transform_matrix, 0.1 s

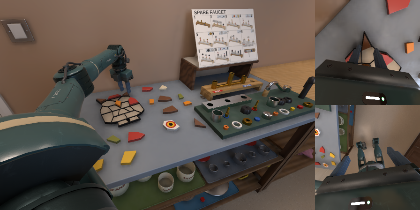R 350 -46 352, 0 0 -100, 0 -100 0, 110. L 465 683 52, 12 3 -99, 27 -96 1, 38. Base. Head 45 34. Camera 92 62 434, 58 58 -57, 71 -71 0
right matrix: 1.000 0.000 -0.002 0.350 0.000 -1.000 0.001 -0.046 -0.002 -0.001 -1.000 0.352; gripper: 0.110
left matrix: 0.957 0.265 0.120 0.465 0.264 -0.964 0.027 0.683 0.123 0.005 -0.992 0.052; gripper: 0.038
base: 0.000 0.000 0.000
head: 0.785 0.601

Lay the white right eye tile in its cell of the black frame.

right matrix: 1.000 0.000 -0.001 0.349 0.000 -1.000 0.001 -0.046 -0.001 -0.001 -1.000 0.352
left matrix: 0.991 0.067 0.119 0.433 0.065 -0.998 0.022 0.666 0.120 -0.014 -0.993 0.069; gripper: 0.044
